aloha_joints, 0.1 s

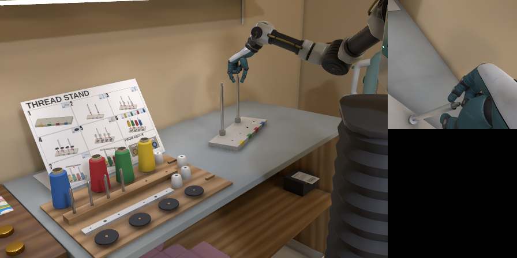R joints 27 52 79 49 -74 -3, 508 -574 213, -1 -1 -100, 99 -10 -1, 10, tips 15 29 124, 16 64 125, 6 44 71, -9 40 64, -21 39 59. Torso joints 452. Base. Camera 233 861 523, 30 -89 -34, -95 -30 -5
[0.474, 0.908, 1.386, 0.863, -1.289, -0.055, 0.10, 0.015, 0.029, 0.124, 0.016, 0.064, 0.125, 0.006, 0.044, 0.071, -0.009, 0.040, 0.064, -0.021, 0.039, 0.059, 0.452, 0.000, 0.000, 0.000]

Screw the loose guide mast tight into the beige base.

[0.634, 0.900, 1.173, 1.084, -1.391, -0.570, 0.05, 0.016, 0.033, 0.125, 0.016, 0.061, 0.126, 0.007, 0.044, 0.074, -0.010, 0.040, 0.065, -0.021, 0.039, 0.059, 0.452, 0.000, 0.000, 0.000]
